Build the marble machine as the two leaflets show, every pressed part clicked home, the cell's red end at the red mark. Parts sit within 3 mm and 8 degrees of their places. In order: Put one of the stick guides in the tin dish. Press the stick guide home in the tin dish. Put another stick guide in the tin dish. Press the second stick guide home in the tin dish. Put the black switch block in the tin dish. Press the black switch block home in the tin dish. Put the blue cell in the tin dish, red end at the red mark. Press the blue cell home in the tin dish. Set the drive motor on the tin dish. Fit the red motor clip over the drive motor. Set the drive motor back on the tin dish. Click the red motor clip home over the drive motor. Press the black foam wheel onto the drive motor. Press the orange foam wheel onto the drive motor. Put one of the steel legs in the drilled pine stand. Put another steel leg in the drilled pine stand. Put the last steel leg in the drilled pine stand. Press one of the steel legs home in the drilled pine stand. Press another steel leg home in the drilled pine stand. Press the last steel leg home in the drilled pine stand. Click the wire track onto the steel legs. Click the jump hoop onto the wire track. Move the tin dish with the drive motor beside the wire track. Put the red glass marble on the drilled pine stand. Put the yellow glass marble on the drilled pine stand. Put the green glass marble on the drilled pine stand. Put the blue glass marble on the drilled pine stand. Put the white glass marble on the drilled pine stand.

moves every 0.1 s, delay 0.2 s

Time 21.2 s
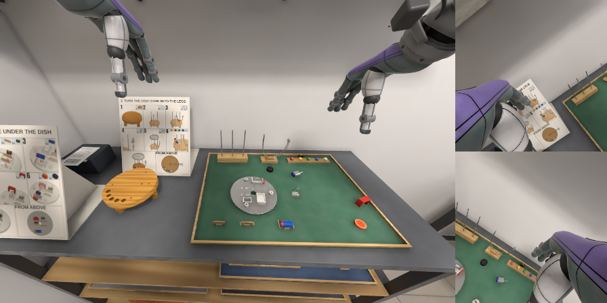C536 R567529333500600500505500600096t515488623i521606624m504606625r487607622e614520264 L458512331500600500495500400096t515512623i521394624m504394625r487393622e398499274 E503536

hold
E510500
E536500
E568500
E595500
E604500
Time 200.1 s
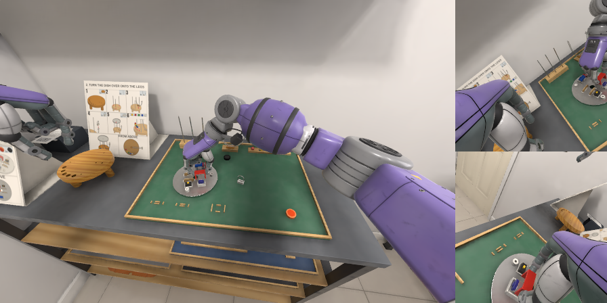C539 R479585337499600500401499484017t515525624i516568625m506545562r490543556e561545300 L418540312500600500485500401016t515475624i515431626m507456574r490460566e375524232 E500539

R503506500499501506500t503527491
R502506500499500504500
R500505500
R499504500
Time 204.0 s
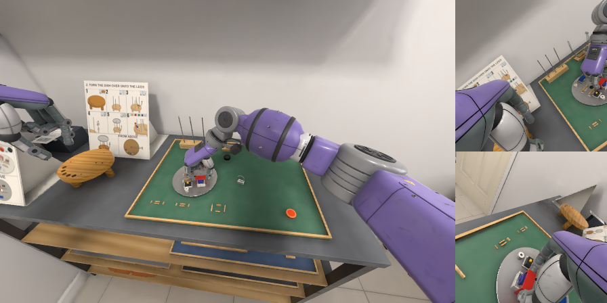C539 R478592337500600501401500485016t516525624i515567625m506545562r490543556e560547300 L418540312500600500485500401016t515475624i515431626m507456574r490460566e375524232 E500539

R498500498500510500500
R497500497500514500500
R495500496500519500500
R494500496500523500500
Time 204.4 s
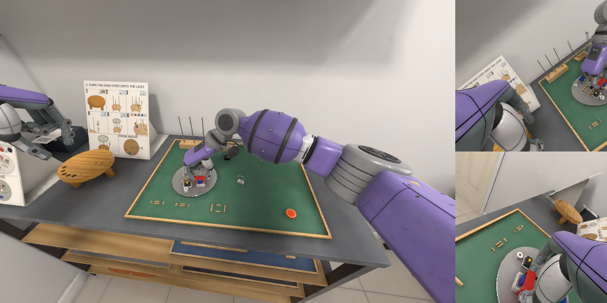C539 R477592336501600501400501503016t513525624i515567625m506545562r490543556e563548299 L418540312500600500485500401016t515475624i515431626m507456574r490460566e375524232 E500539

R493500497500526500500t507531489
R493500497500529500500e504494501
R492500498500529500500
R492500499500528500500
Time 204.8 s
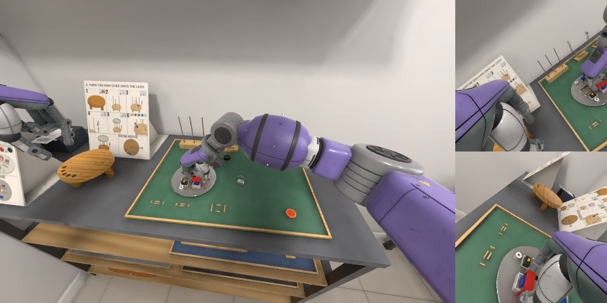C539 R474592335501600500409501542016t513525624i516567625m506545562r490543556e566546299 L418540311500600500485500401016t515475624i515431626m507456574r490460566e375524232 E500539

R492500499500527500500
R493500499500526500500
R493500500500522500500
R495500501500517500500
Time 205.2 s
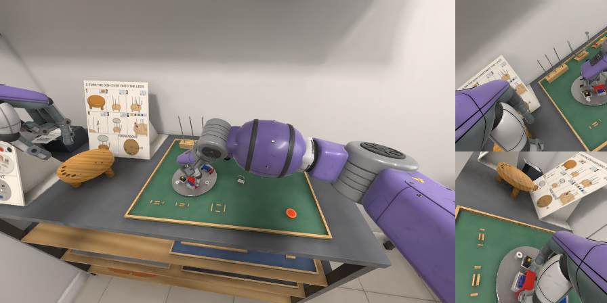C539 R471591334501600500429501570016t515525624i515567625m506545562r490543556e562546300 L418540311500600500485500401016t515475624i515431626m507456574r490460566e375524232 E500539

R496500501500512500500t506531488
R498500501500507500500t505524492i503477492
R499500500500504500500t501508498i501492498
Rt498500500i500501500
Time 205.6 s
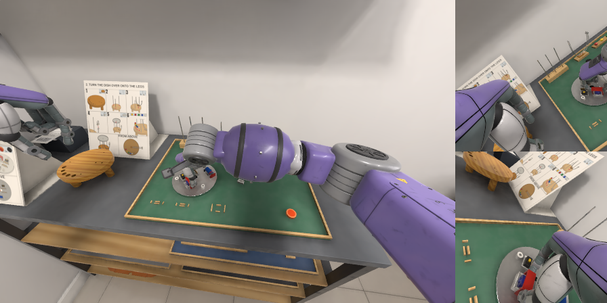C539 R469591335501600500444500583017t517524624i515567625m506545562r490543556e558547300 L418540311500600500485500401016t515475624i515431626m507456574r490460566e375524232 E500539

Rt499499500
Rt499499500i501501500
Rt499498500i500502500
Rt499494500i500505500m500499502r500499502
Ri500507500m500499506r500499505
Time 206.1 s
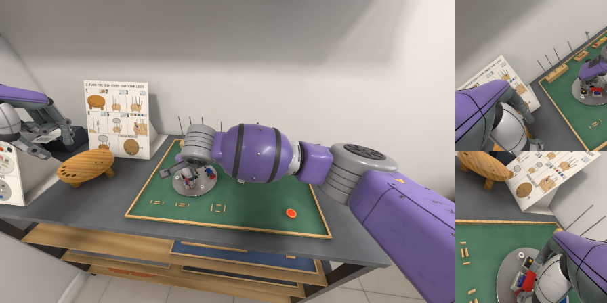C539 R469591335501600500445501583021t516522624i515570625m506545562r490543556e557547300 L418540311500600500485500401016t515475624i515431626m507456574r490460566e375524232 E500539

Rt500497500i500504500r500497506
Rm500500506r500498506
Rm500500506r500499505
R500498500r500500504
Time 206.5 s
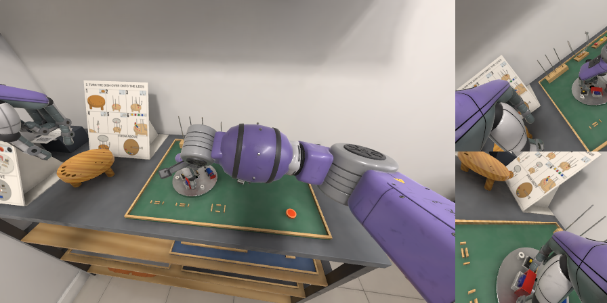C539 R469591335501600500445501583028t515517624i515576625m506544569r490540562e557547300 L418540311500600500485500401016t515475624i515431626m507456574r490460566e375524232 E500539

R500494500m500500503
R500491500
R500490500m500500501e501491502
R500493500
